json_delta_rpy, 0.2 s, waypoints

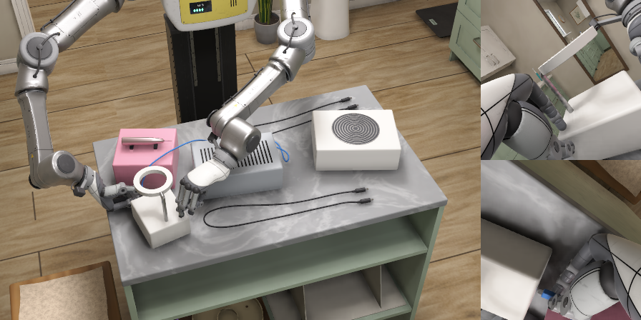R 653 -357 37, 5 99 -12, -3 -12 -99, 0, tips 17 40 135, 19 58 136, 7 49 67, -12 46 60. L 780 -261 71, 22 -39 -89, -43 79 -45, 7, tips 16 -34 134, 16 -67 135, 7 -47 80, -11 -43 71. Base. Camera 1920 -431 1338, -70 19 -69, 29 96 -3

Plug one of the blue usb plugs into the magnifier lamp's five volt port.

{"right": {"position": {"x": 0.6, "y": 0.3, "z": -0.2}, "rotation": {"roll": 0.4, "pitch": 1.0, "yaw": 0.0}, "thumb": {"thumb_x": 0.2, "thumb_y": 15.8, "thumb_z": -5.5}, "index": {"index_x": 1.1, "index_y": -16.1, "index_z": -6.1}, "middle": {"middle_x": 0.0, "middle_y": 0.0, "middle_z": -0.1}, "ring": {"ring_x": 0.0, "ring_y": 0.0, "ring_z": -0.1}}, "left": {"position": {"x": -0.2, "y": 1.0, "z": -6.7}, "rotation": {"roll": 0.5, "pitch": 0.3, "yaw": 0.1}, "thumb": {"thumb_x": 0.2, "thumb_y": 0.1, "thumb_z": 0.0}, "index": {"index_x": -0.5, "index_y": 0.2, "index_z": 0.1}, "middle": {"middle_x": 0.0, "middle_y": 0.1, "middle_z": 0.0}, "ring": {"ring_x": 0.0, "ring_y": 0.0, "ring_z": -0.5}}}
